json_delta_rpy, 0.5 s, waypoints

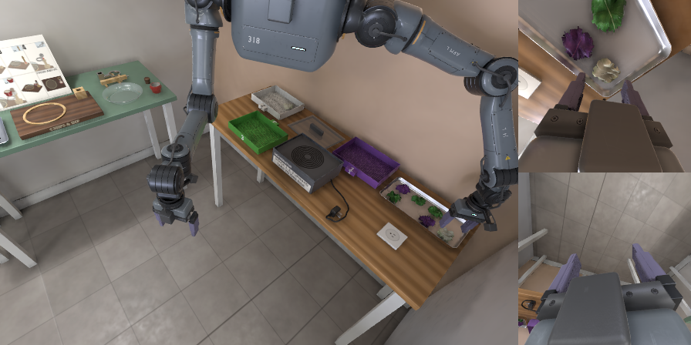R 516 -147 160, 0 0 -100, 0 -100 0, 94. L 134 750 67, -1 0 -100, -6 100 0, 66. Base. Camera 882 163 876, -67 -15 -73, -29 95 7

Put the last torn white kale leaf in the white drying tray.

{"right": {"position": {"x": 0.0, "y": 0.0, "z": 0.1}}, "left": {"position": {"x": 1.4, "y": 4.4, "z": -51.8}, "rotation": {"roll": -0.1, "pitch": -0.4, "yaw": 5.1}}}
